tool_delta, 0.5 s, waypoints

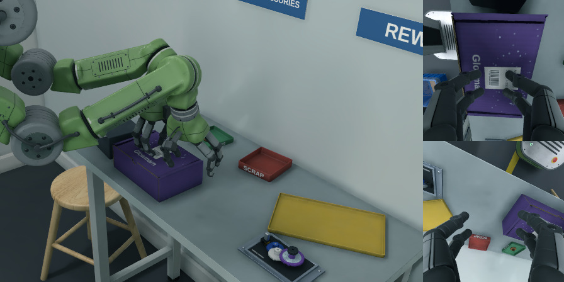R -12 630 1032, 14 96 22, -92 4 40, 86, tips 18 -51 146, 18 51 147, -18 51 146, -18 -51 147. L -116 686 1193, -3 100 -2, 75 4 66, 41, tips 18 28 146, 18 -29 146, -18 -25 146, -18 26 145. Base. Camera 1581, 2 48 87, 100 -5 0

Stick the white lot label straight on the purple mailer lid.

R500501500500500500499t501500500i500499500m500500500r500500500 L501514509500500500504t500503501i500498501m500494501r500505501 B500499500
